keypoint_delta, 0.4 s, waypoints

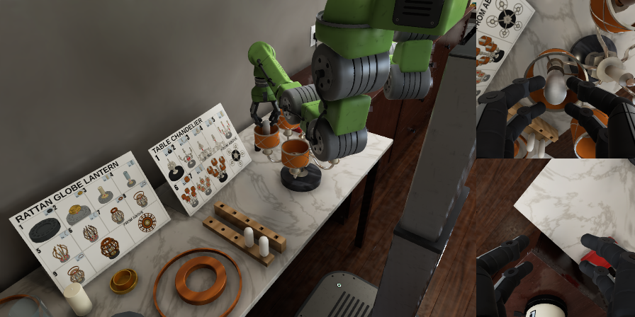R 496 577 1374, 0 100 -1, -100 0 -9, 60, tips 19 -38 147, 18 38 147, -18 38 146, -18 -38 147. L 55 633 1106, 2 100 0, 100 -2 2, 24, tips 18 20 146, 18 -20 146, -18 -20 147, -18 20 147. Base. Camera 923, -5 58 81, 100 8 0

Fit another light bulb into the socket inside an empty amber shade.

R500500500505500500496500499i500500500m500500500r500500500 L495461490503501511498501486t500500500i500499500m500500500r500500500 B500500500
